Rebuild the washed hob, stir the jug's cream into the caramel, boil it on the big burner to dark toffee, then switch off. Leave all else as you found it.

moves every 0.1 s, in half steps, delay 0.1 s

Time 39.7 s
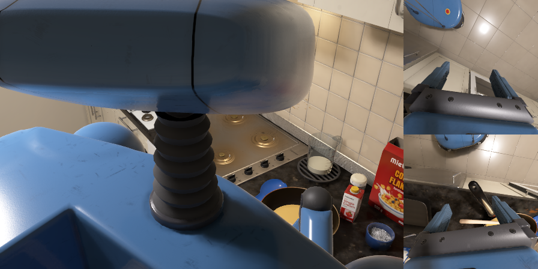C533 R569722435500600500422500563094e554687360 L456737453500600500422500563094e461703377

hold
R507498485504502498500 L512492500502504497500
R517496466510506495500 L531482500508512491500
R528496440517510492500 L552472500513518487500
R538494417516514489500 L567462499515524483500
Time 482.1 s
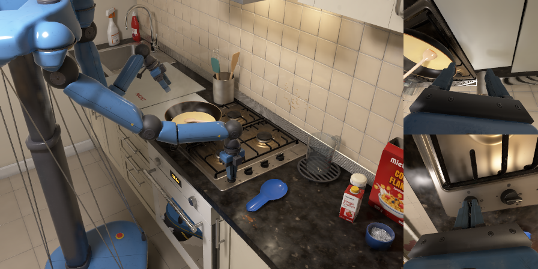C533 R527756572500600500585500553009e448687563 L455721713550587502496500600070e378717667

hold
hold
hold
hold
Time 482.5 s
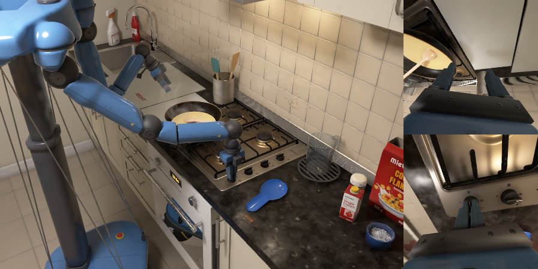C533 R527756572500600500585500553009e448687563 L455721713550587502496500600070e378717667

hold
hold
hold
hold
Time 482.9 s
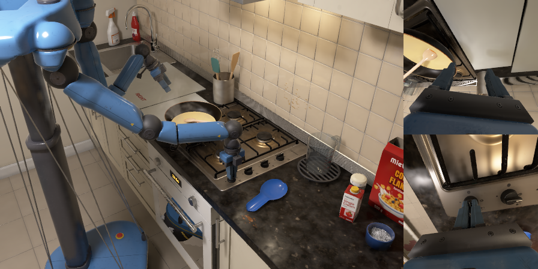C533 R527756572500600500585500553009e448687563 L455721713550587502496500600070e378717667

hold
hold
hold
hold
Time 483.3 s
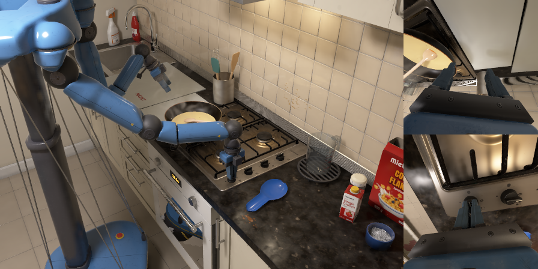C533 R527756572500600500585500553009e448687563 L455721713550587502496500600070e378717667

hold
hold
hold
hold
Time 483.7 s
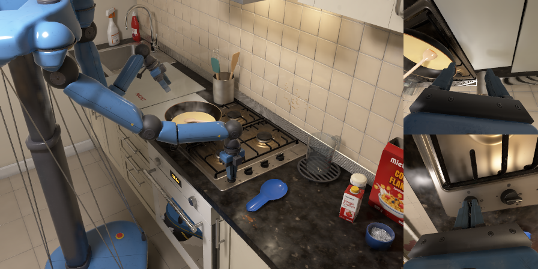C533 R527756572500600500585500553009e448687563 L455721713550587502496500600070e378717667

hold
hold
hold
hold
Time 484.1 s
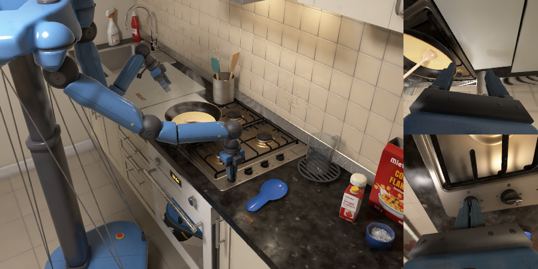C533 R527756572500600500585500553009e448687563 L455721713550587502496500600070e378717667

hold
hold
hold
hold
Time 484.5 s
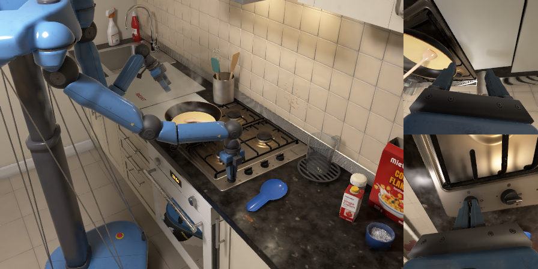C533 R527756572500600500585500553009e448687563 L455721713550587502496500600070e378717667

hold
hold
hold
hold
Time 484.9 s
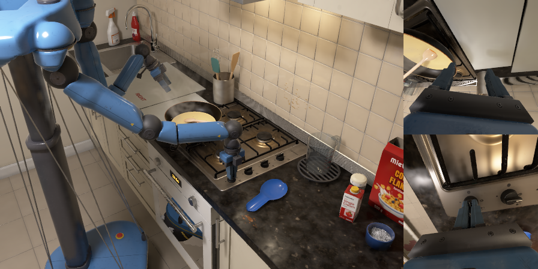C533 R527756572500600500585500553009e448687563 L455721713550587502496500600070e378717667

hold
hold
hold
hold
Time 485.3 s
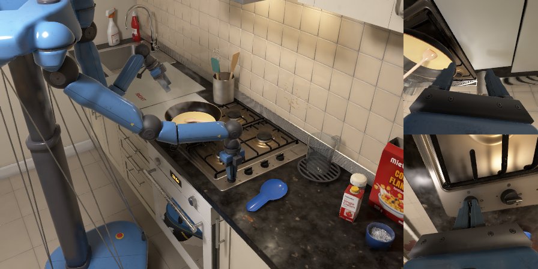C533 R527756572500600500585500553009e448687563 L455721713550587502496500600070e378717667

hold
hold
hold
hold
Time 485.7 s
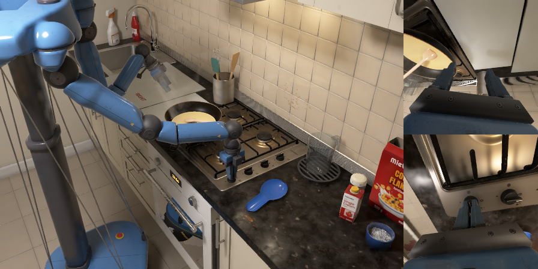C533 R527756572500600500585500553009e448687563 L455721713550587502496500600070e378717667

hold
hold
hold
hold
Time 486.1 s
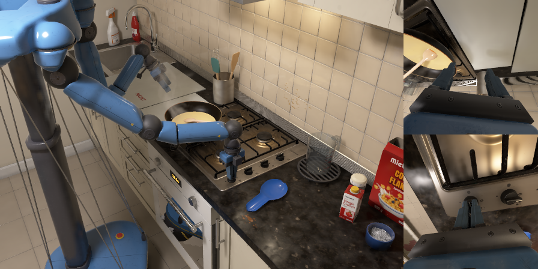C533 R527756572500600500585500553009e448687563 L455721713550587502496500600070e378717667

hold
hold
hold
hold
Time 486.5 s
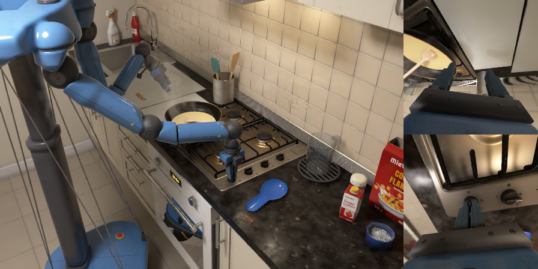C533 R527756572500600500585500553009e448687563 L455721713550587502496500600070e378717667

hold
hold
hold
hold
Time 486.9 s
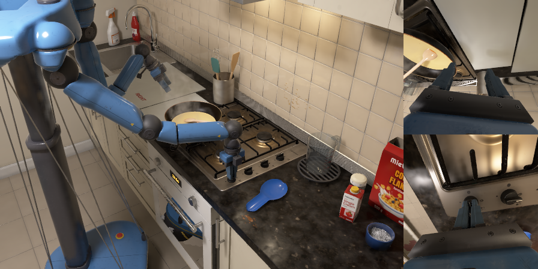C533 R527756572500600500585500553009e448687563 L455721713550587502496500600070e378717667

hold
hold
hold
hold
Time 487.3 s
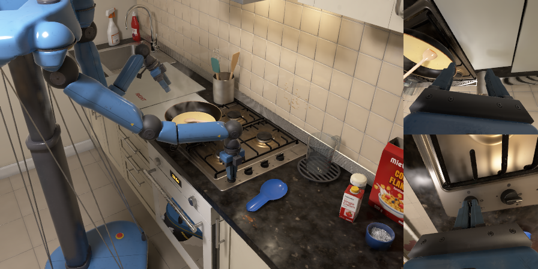C533 R527756572500600500585500553009e448687563 L455721713550587502496500600070e378717667

hold
hold
hold
hold
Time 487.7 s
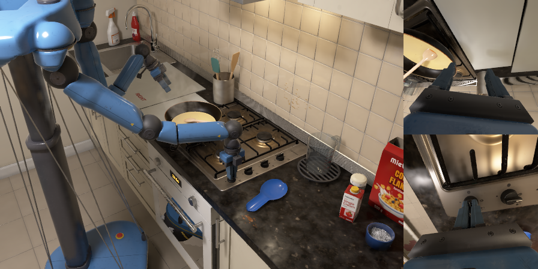C533 R527756572500600500585500553009e448687563 L455721713550587502496500600070e378717667

hold
hold
hold
hold
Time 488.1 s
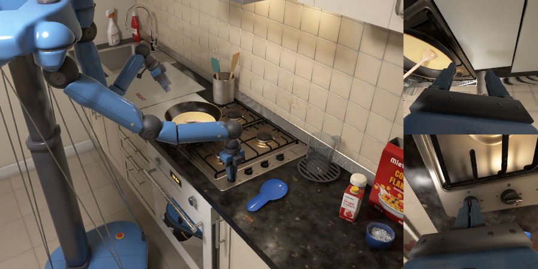C533 R527756572500600500585500553009e448687563 L455721713550587502496500600070e378717667

hold
hold
hold
hold
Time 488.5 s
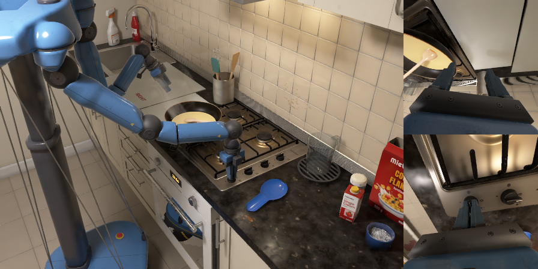C533 R527756572500600500585500553009e448687563 L455721713550587502496500600070e378717667

hold
hold
hold
hold
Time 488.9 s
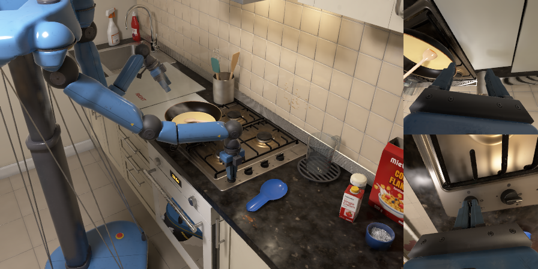C533 R527756572500600500585500553009e448687563 L455721713550587502496500600070e378717667

hold
hold
hold
hold
